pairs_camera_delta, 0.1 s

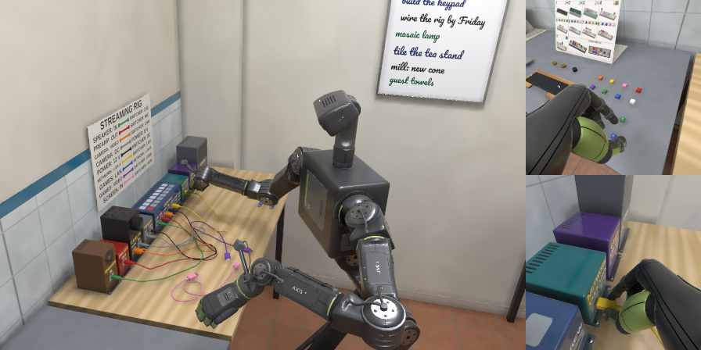R -341 75 2135, -56 66 50, 27 -43 86, 1, tips 13 36 124, 16 59 126, 7 45 63, -10 43 56, -22 42 51. L -144 366 1214, -31 62 72, 83 -20 53, 10, tips 15 -29 124, 15 -65 126, 6 -43 74, -10 -40 66, -21 -39 59. Base. Camera 1826, 4 -91 -42

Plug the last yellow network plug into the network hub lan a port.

R: position x=-10 y=-1 z=-2 rotation rx=-0.7 ry=+0.0 rz=+1.0 grip=-1 thumb thumb_x=+6 thumb_y=+29 thumb_z=-13 index index_x=+7 index_y=-33 index_z=-17 middle middle_x=+0 middle_y=+0 middle_z=+0 ring ring_x=+0 ring_y=+0 ring_z=+0 little little_x=+0 little_y=+0 little_z=+0 | L: position x=+0 y=+0 z=+0 rotation rx=+0.0 ry=+0.0 rz=-0.1 grip=-1 thumb thumb_x=-1 thumb_y=-1 thumb_z=+0 index index_x=+0 index_y=+0 index_z=+0 middle middle_x=+0 middle_y=+1 middle_z=-1 ring ring_x=+0 ring_y=+0 ring_z=-1 little little_x=+0 little_y=+0 little_z=+0 | base forward=+0 left=+0 turn_left=+0.0
